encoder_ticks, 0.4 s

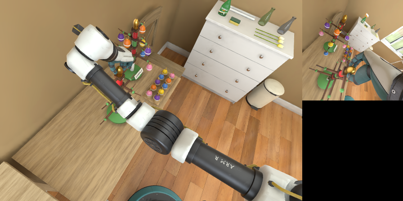R joints 68 6 42 -37 -109 82, 602 -397 404, 0 0 -100, -18 -98 0, 23, tips 16 28 124, 24 65 125, 6 66 125, -10 42 56, -22 42 51. Torso joints 448. Base. Camera 341 -32 904, 13 -52 -84, -86 -48 16
2827,2117,2524,1626,804,2976,23,16,28,124,24,65,125,6,66,125,-10,42,56,-22,42,51,448,0,0,2048

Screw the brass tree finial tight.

2775,2123,2634,1640,828,2855,31,16,23,124,24,70,125,6,72,125,-10,41,56,-21,41,52,448,0,0,2048
